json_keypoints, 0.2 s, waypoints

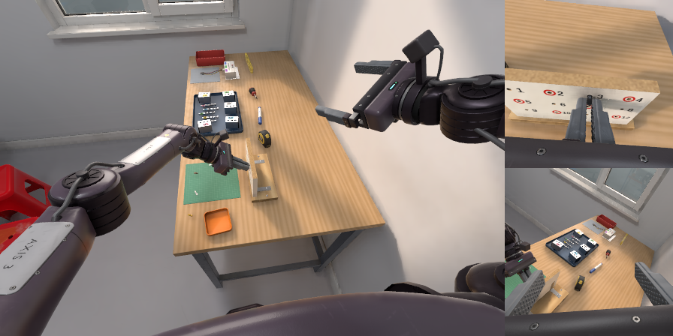R 473 -275 1286, 88 31 -35, 45 -78 43, 110. L 614 -95 917, -5 -79 -62, -100 7 0, 6. Camera 130 -16 1522, 61 -13 -78, -21 -98 0
{"right": {"points": [367.0, -312.6, 1327.3, 444.0, -224.2, 1257.5, 502.1, -325.9, 1313.8]}, "left": {"points": [620.5, -0.2, 990.5, 601.1, -93.6, 916.6, 627.0, -95.4, 916.7]}}

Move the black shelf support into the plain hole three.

{"right": {"points": [366.6, -313.5, 1327.0, 443.8, -225.1, 1257.3, 501.8, -326.9, 1313.7]}, "left": {"points": [619.5, -3.9, 990.4, 602.7, -98.1, 917.2, 622.7, -99.5, 917.2]}}
